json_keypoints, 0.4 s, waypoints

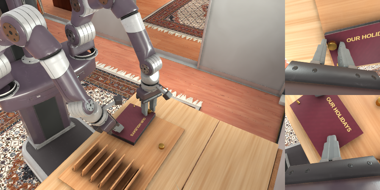R 438 57 47, 9 56 -82, 99 -16 0, 0. L 450 211 45, -1 0 -100, -17 -99 1, 31. Base. Camera 922 -336 741, -52 56 -65, 73 69 1
{"right": {"points": [426.8, -9.9, 146.1, 427.9, 59.0, 47.3, 447.6, 55.7, 47.3]}, "left": {"points": [450.8, 211.9, 164.9, 445.3, 186.5, 45.1, 454.0, 236.4, 44.8]}, "base": [0.0, 0.0, 0.000]}

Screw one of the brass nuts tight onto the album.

{"right": {"points": [426.6, -9.4, 142.8, 427.2, 59.1, 43.7, 447.2, 55.8, 43.7]}, "left": {"points": [451.0, 212.0, 165.0, 448.1, 201.5, 45.1, 451.2, 221.3, 44.9]}, "base": [0.0, 0.1, 0.000]}
